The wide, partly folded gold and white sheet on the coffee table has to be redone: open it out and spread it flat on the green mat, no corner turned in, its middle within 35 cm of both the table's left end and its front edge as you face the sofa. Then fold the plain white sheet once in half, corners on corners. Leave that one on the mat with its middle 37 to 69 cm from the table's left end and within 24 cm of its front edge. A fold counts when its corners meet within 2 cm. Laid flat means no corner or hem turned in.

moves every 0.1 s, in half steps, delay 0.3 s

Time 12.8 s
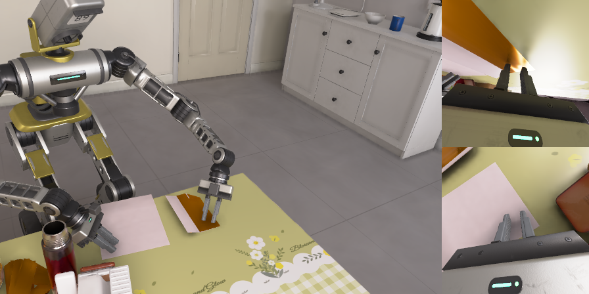C531 R438709446568573500500500400021e330668464 L506709479482577438596500472022e477655573

R511468511500500503505 L498476504507524489500
R533452533500494497500 L495470509507530487500
R549460556501486494505 L489480516509532485504
R561478572502482493500 L488492520509532485500
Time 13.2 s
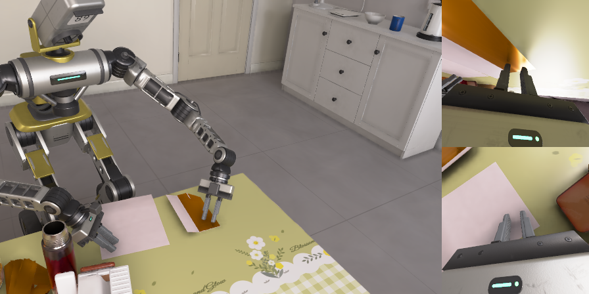C531 R438707447567574500500500400022e331668464 L505707479480578441594498466022e477654572

R567492582503480490506 L486498524507532487500
R569498586504478489500 L485500527507532487500e509488511
R569498586504478489505 L484500525506532485504e510486513
R568498584503478490500 L484500525507532487500
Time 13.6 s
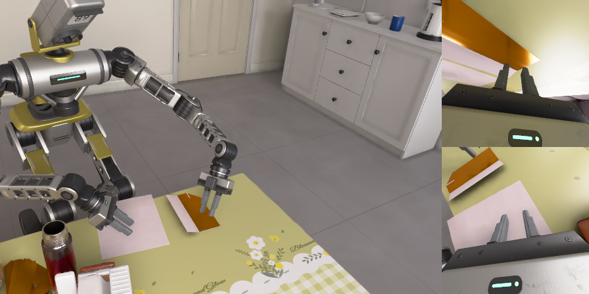C531 R449700460570571508511501401037e338668464 L503704483476584451583491444026e479650571

R566498585503478490506 L485502527509532485500
R567498582501478489500 L485502527509532485500
R565498584503478488506 L485500527507532487504
R565500584504478489500 L485500527507532487500
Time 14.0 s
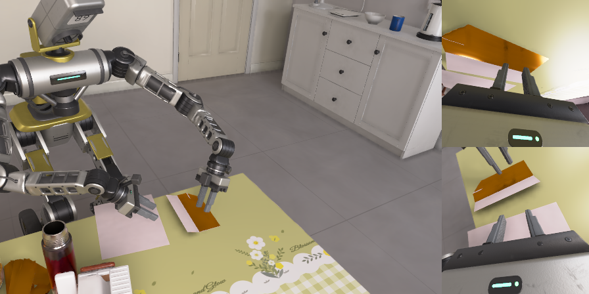C531 R465700479573565522528502404048e351669470 L500704489475589462565487425030e481648574

R563506578503480490500 L484500525507532487500
R543522552501488494500 L487500525509532485500
R521538524500496497500 L487500525509530485505
R508540507 L487498525507530487500
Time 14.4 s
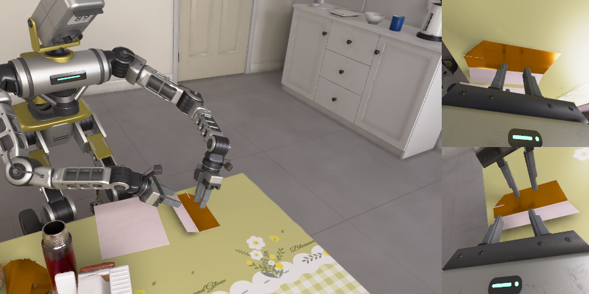C531 R479700497573558536544501410054e365668478 L496704495477594473543485411034e482647576

R502532503 L487500525507532487500
R500522500 L487500525509532485500
R500516500 L487500525509532485504
R499512498 L488500524507532487500
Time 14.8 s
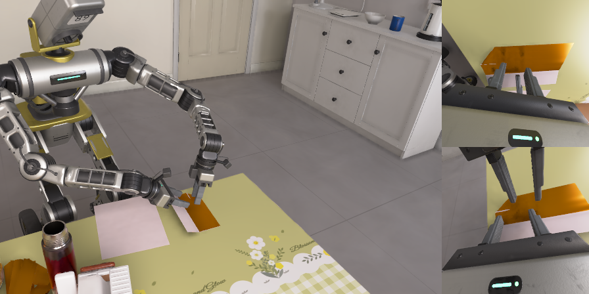C531 R484707503573557539547501412054e372668484 L493704501483597484519488403039e483645578

L488500524507532487500
L488500524507532487500
L490504523509530488503
L492516519507522489500
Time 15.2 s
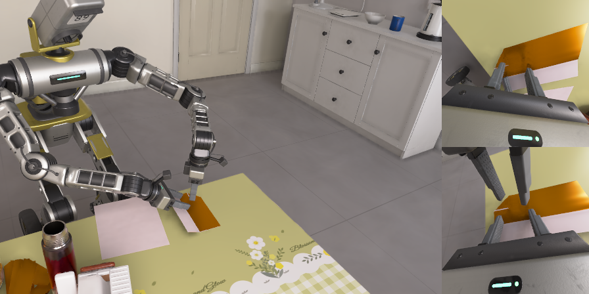C531 R484708503573556539547500412054e373668486 L491704506491599493493493400043e484644580

L494526512504516492500
L496528505
L498526501
L500520500
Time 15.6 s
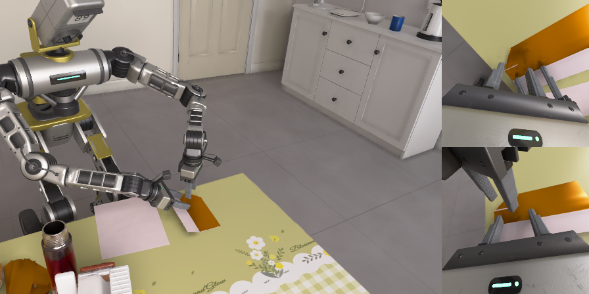C531 R484708503573555539547500412054e373668486 L488706511499600500473499404046e484644583

L500512500
L500506500
hold
hold
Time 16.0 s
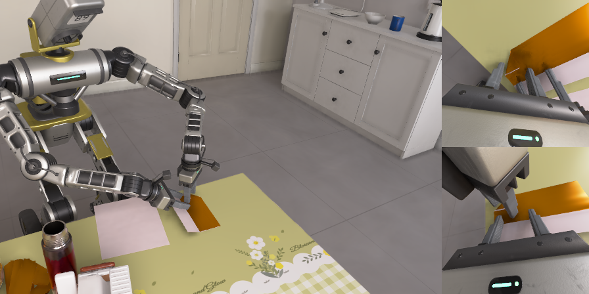C531 R484708503573555539547500412054e373668486 L488710511500600500471500404046e483645583

hold
L509502505
L516500511
L514500512
L507502512
L503502510
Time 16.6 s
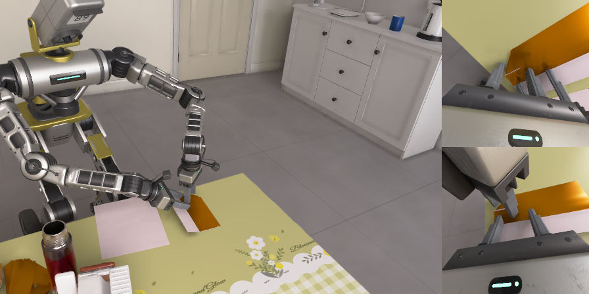C531 R484708503573555539547500412054e373668486 L489710511500600500471500404046e483645583

L505502509
L503500508
L502500506
L501498504
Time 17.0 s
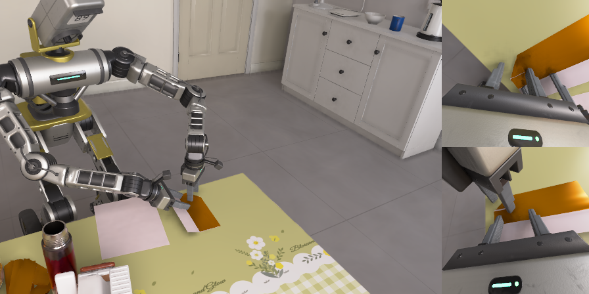C531 R484708503573555539547500412054e373668486 L491710514500600500471500404046e484645585

L501494504
L501490504
L504488505
L502488506
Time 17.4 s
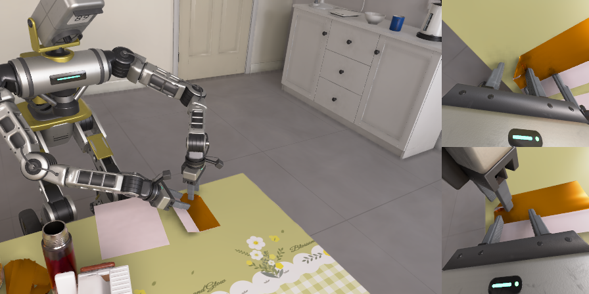C531 R484708503573555539547500412054e373668486 L491710515500600500471500404046e484645587

L502488509
L503488508
L505490509
L504492512
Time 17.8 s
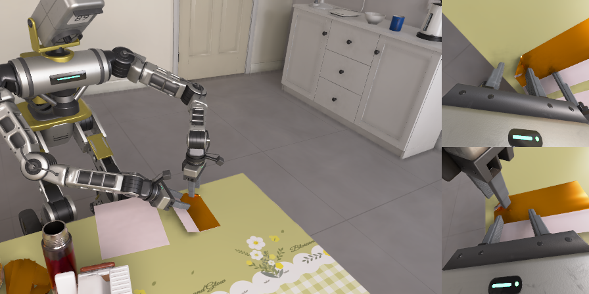C531 R484708503573555539547500412054e373668486 L491707517500600500471500404046e484643588

L504494515
L505498516
L506502518
L505508516
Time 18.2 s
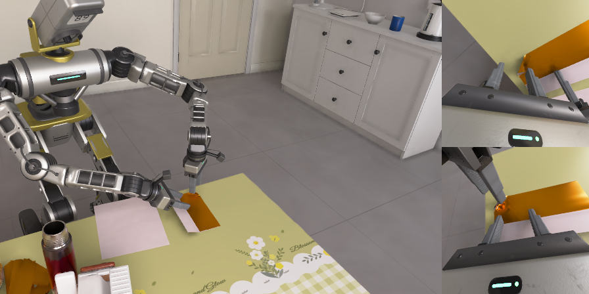C531 R484708503573555539547500412054e373668486 L492705519500600500471500404046e485642590

L505512516
L505516514
L502520509
L501522504
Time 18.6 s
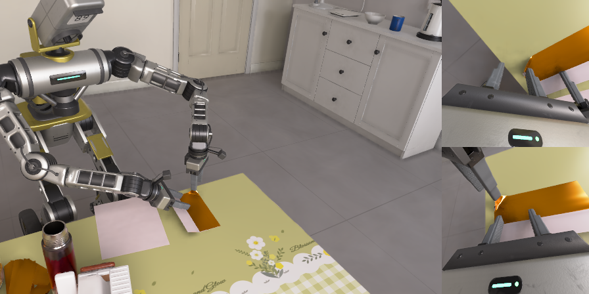C531 R484708503573555539547500412054e373668486 L493705523500600500471500404046e485641594

L501520502
L502512506
L504504512
L505500516
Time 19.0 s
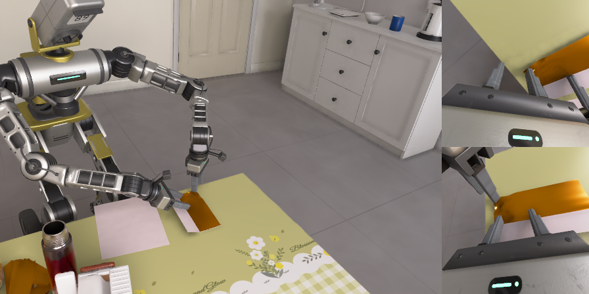C531 R484708503573555539547500412054e373668486 L494709525500600500471500404046e485642595

R498510497 L504496515
R499496496 L503486508
R501478489500500503508 L500476497500498500509e506486498
R501466472 L493480478500488500500
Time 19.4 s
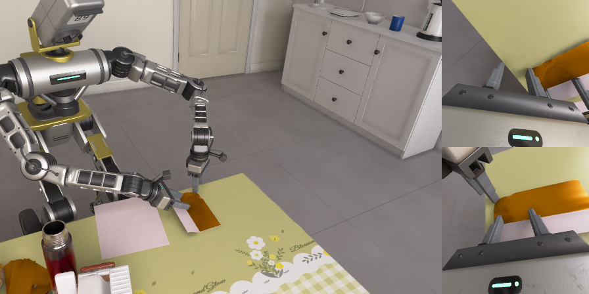C531 R484708503573555539547500412054e373668486 L495710527500600500471500404046e484642597

R494472454498500501510 L486490460501476502512
R490490445500502500500 L484494447503468500500
R488510446 L483494439502466499511
R491522466 L482494438499464498500
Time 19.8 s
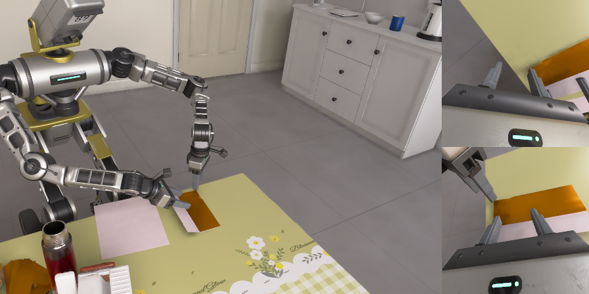C531 R484704500573556539547501412062e373667483 L494706526500600500475500403055e485640597

R496524488 L482494441499464498512
R496522498 L481494439500464500500
R497518500 L482494438500464500511
R497518500 L483494439500464500500
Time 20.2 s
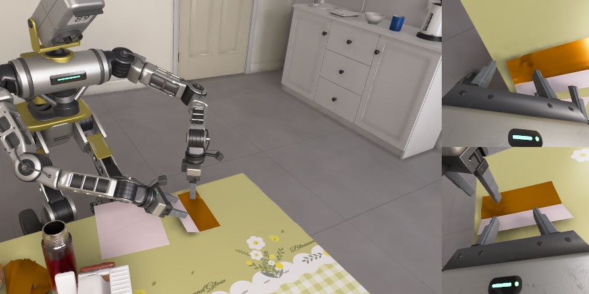C531 R482705489573556539546501411072e371665480 L491705514500600501501501400077e484643585

R497518500 L482496441500466500509
L484502447499468498500
L487510454499472498500
L492522473498484501500
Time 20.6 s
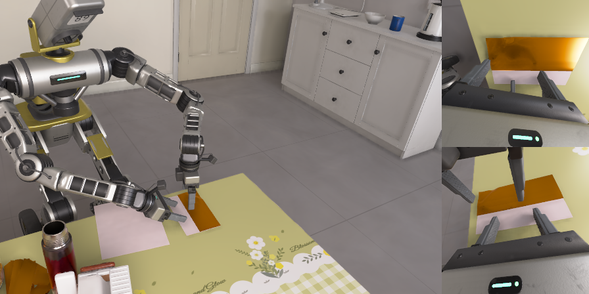C531 R482708489574556538546500411072e372666481 L487704500500600501528501404100e481645571

L498528491
L502526499500500500500
L502520499
L500514500
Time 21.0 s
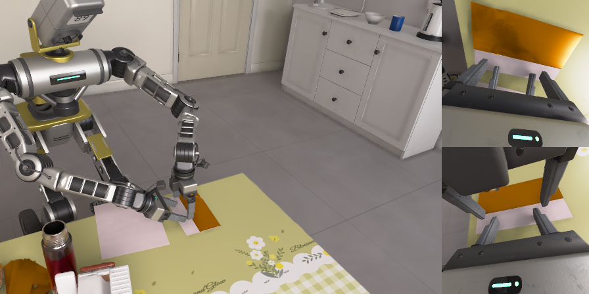C531 R482708489574555539546500411072e371666481 L483706490500600500546500411109e478647562

L498512501
hold
hold
L504502502500502500500
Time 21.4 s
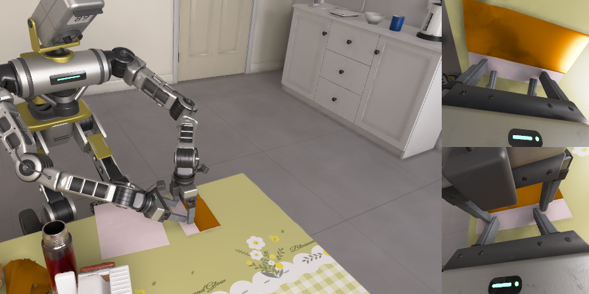C531 R482708489574555539546500411072e371666481 L484710490500600500547500412109e477649562

L507502502500504500500
L508502504
L509502505
L508502504
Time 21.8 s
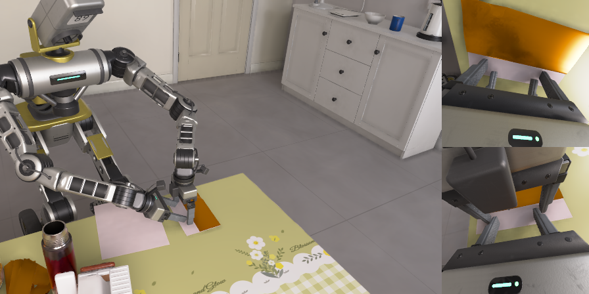C531 R482708489574555539546500411072e371666481 L484710491500600500546500411109e477649562

L507500502
L506494501
L503486500
L503478500
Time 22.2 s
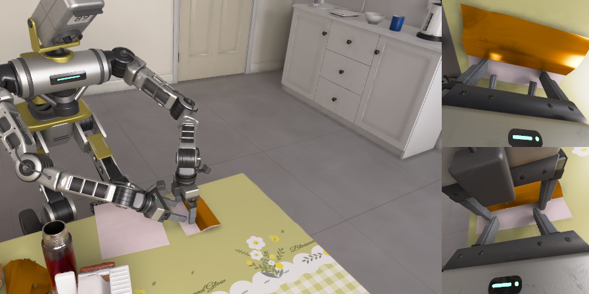C531 R482708489574555539546500411072e371666481 L485710491500600500545500411109e477649563

L507472502
L511468504
L515466506
L520468510
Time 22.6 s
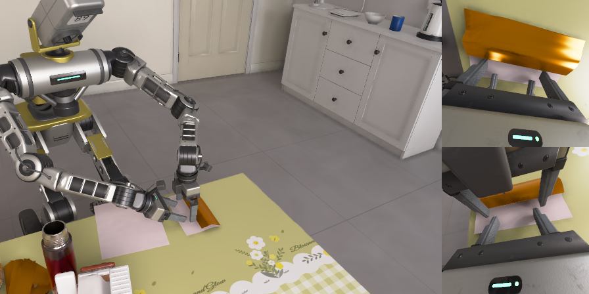C531 R482708489574555539546500411072e371666481 L486707492500600500545500411109e478647563

L524470512
L528474514e513478510
L534478517
L536484517
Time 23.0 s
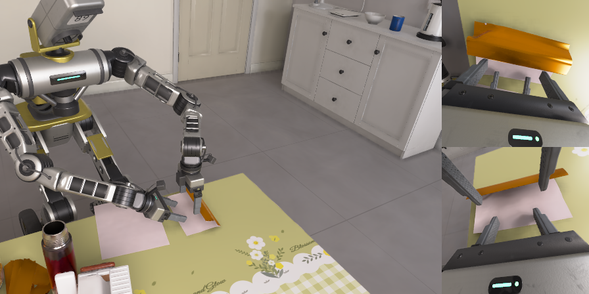C531 R482708489574555539546500411072e371666481 L489700493500600500545500411109e480644565

L536494517
L534506517
L529518515
L528532514
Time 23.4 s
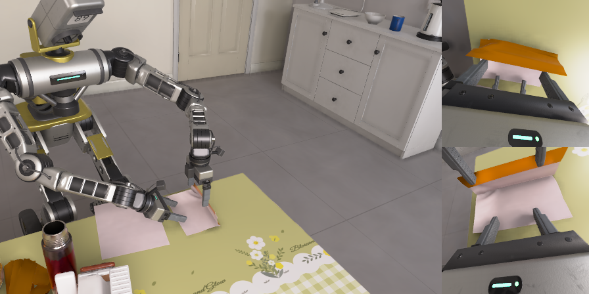C531 R482708489574555539546500411072e371666481 L496695497500600500545500411109e482640567

L527540512
L521548511
L516548508
L511542504
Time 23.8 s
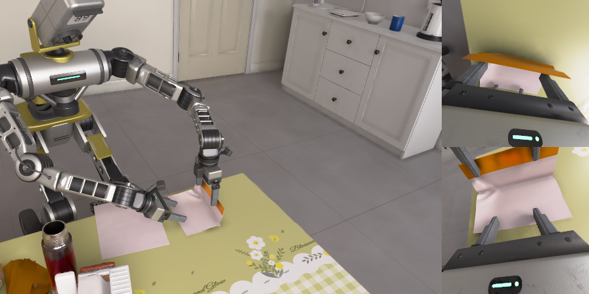C531 R482708489574555539546500411072e371666481 L503698500500600500545500411109e483641569

L507532502
L504520502
L501512502
L505508504
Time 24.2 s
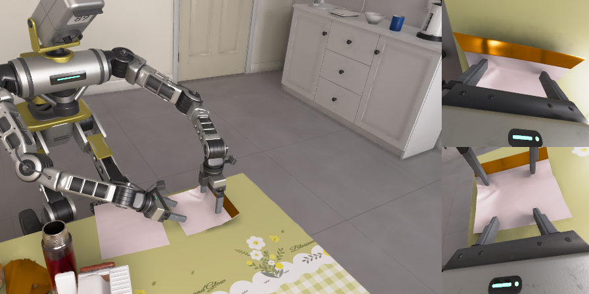C531 R482708489574555539546500411072e371666481 L507708502500600500545500411109e481644569

L508504504
L511502504
L511502504
hold
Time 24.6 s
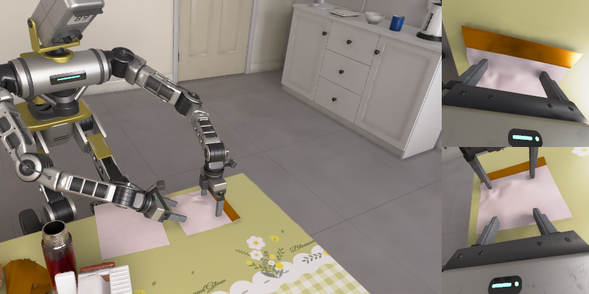C531 R482708489574555539546500411072e371666481 L508710502500600500545500411109e481645569

hold
hold
hold
hold
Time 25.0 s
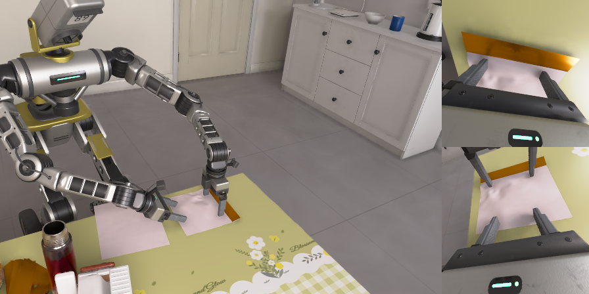C531 R482708489574555539546500411072e371666481 L509710503500600500545500411109e481645569

L503504500
hold
L500504500
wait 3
L504504502500498500500
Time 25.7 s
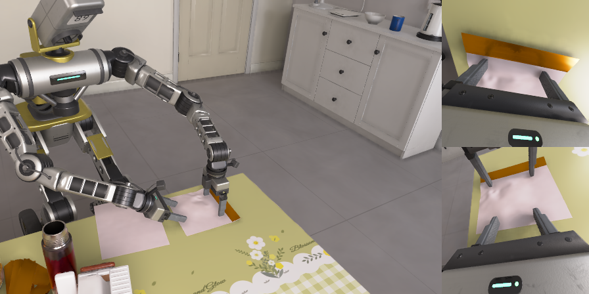C531 R482708489574555539546500411072e371666481 L509710503500600500545500411109e481645569

L507504502500494500500
L508504504
L508504504
L508504504
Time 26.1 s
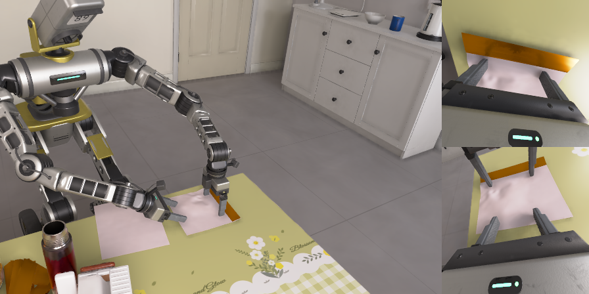C531 R482708489574555539546500411072e371666481 L510710504500600500546500411109e481645569

L508502504
L507496502
L504486502
L504480502
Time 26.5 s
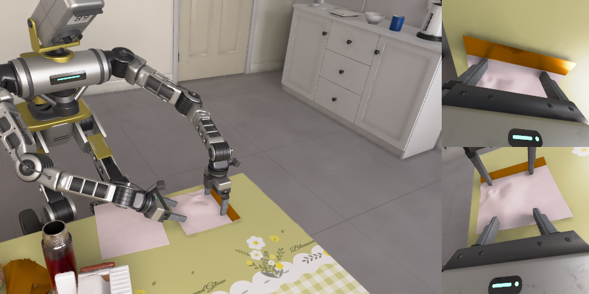C531 R482708489574555539546500411072e371666481 L511710504500600500547500412109e481645569

L508480504
L514482505
L515486506
L509494505
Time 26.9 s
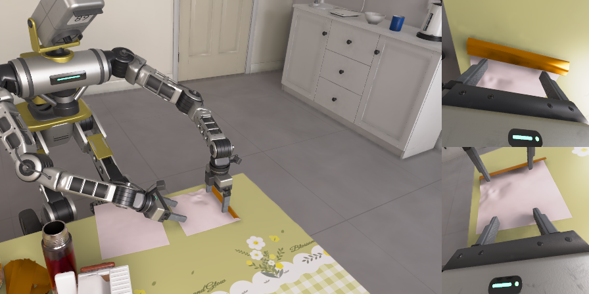C531 R482708489574555539546500411072e371666481 L512707505500600500547500412109e482644570

L504500502
hold
hold
L509502505
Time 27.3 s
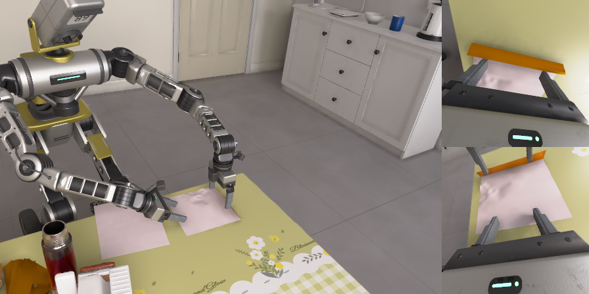C531 R482708489574555539546500411072e371666481 L515705506500600500547500412109e483642570

L519502511
L521506511
L520510510
L520516510
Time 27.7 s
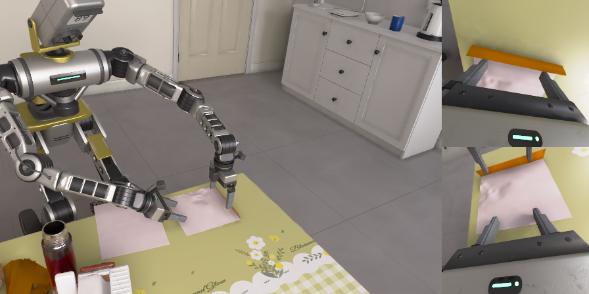C531 R482708489574555539546500411072e371666481 L516705507500600500547500412109e483642570

L523518510
L523520513
L523518513
L520516510
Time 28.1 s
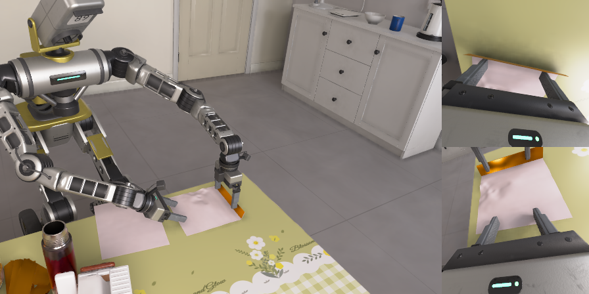C531 R482708489574555539546500411072e371666481 L521707509500600500547500412109e482642570

L516512508
L517508509
L517502509
L511494507
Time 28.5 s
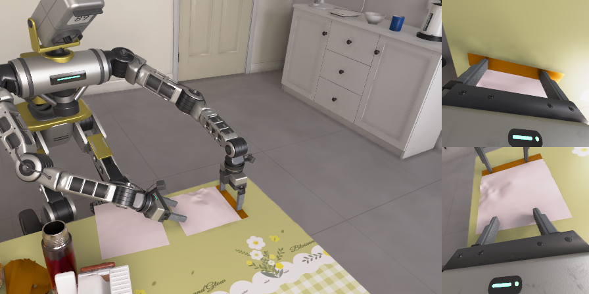C531 R482708489574555539546500411072e371666481 L525710512500600500547500412109e482642568

L499486498
L482480486
L464482480
L457498478
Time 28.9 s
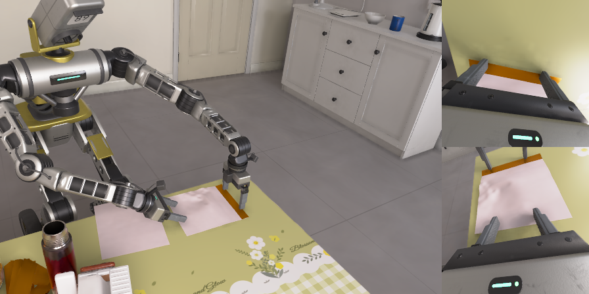C531 R482708489574555539546500411072e371666481 L527709513500600500547500412109e482642567

L460514478e499504498
L471524485
L487524493
L499518498
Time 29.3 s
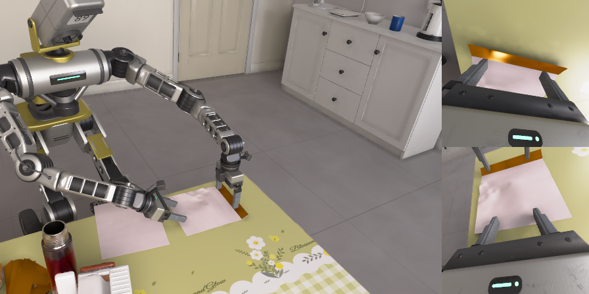C531 R482708489574555539546500411072e371666481 L520707509501600500547500412109e482642570

L504506502
L504504502
hold
hold
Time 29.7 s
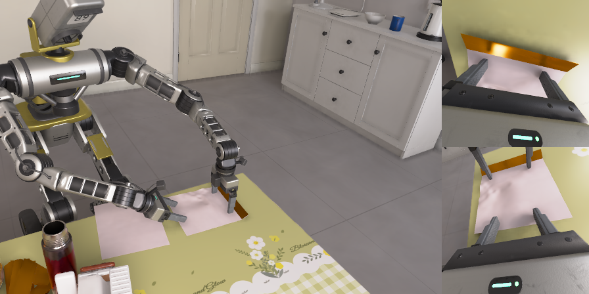C531 R482708489574555539546500411072e371666481 L517710507500600500547500412109e482643569

L509504505
L515504509
L517504509
L513504507503500498500
L508502504507500487500
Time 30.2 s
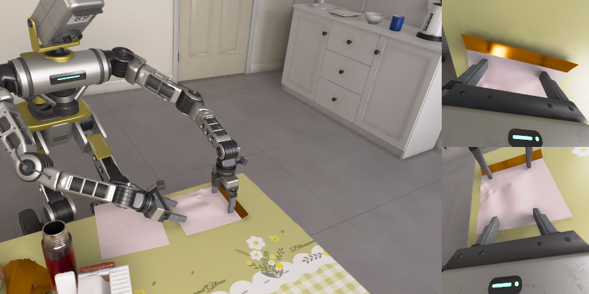C531 R482708489574555539546500411072e371666481 L518710508500600500547500412109e482643569

R494518499 L505500504515500473500
L503500500518500468500
L503500500518500468500
L502500503518500468500
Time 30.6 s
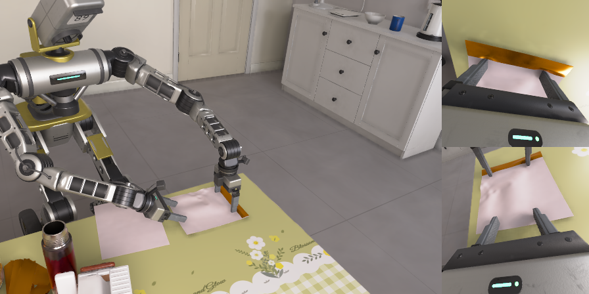C531 R482708489574555539546500411072e371666481 L520710509504600502547500412109e482643569

L504500502518500468500
L505500504518500468500
L505500504517500469500
L504502502511498481500
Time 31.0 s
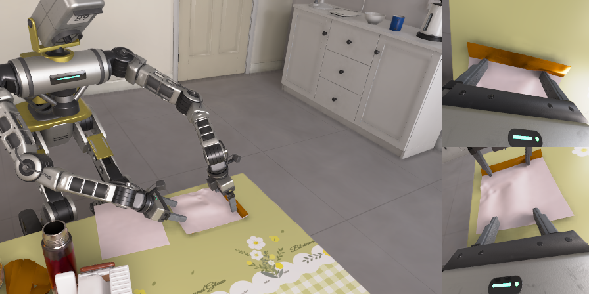C531 R482708489574555539546500411072e371666481 L521710509528595515547500412109e481643567

hold
hold
hold
hold
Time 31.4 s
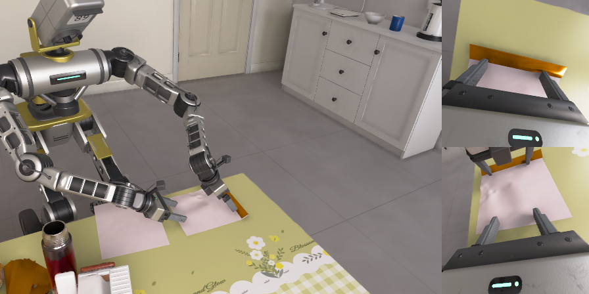C531 R482708489574555539546500411072e371666481 L521709510547585525547500412109e479644563

L499502493494500515490
L496500485486500528490
L497498480482500532490
L500498477482500532460
L501502479482500532460
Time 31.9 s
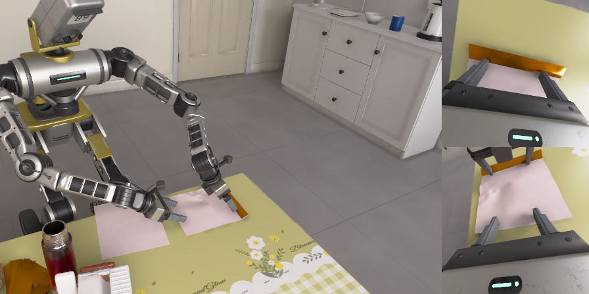C531 R482708489574555539546500411072e371666481 L521709509541589523548501412100e480644564

L500504480482500532460
L501508489483500534460
L501510494483500531479
L502510499489500519500
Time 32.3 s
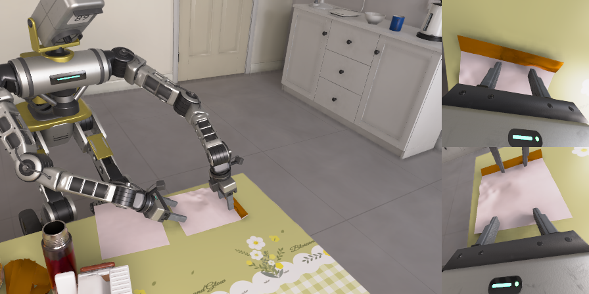C531 R482708489574555539546500411072e371666481 L521709504518598510548500412042e480642563

L503508500
L504506502
L505506504502500499497
L508504504
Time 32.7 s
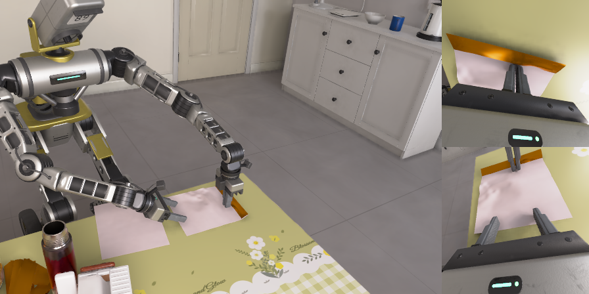C531 R482708489574555539546500411072e371666481 L521710503500600500548500412004e479642560

L509504505502500499507
hold
hold
hold
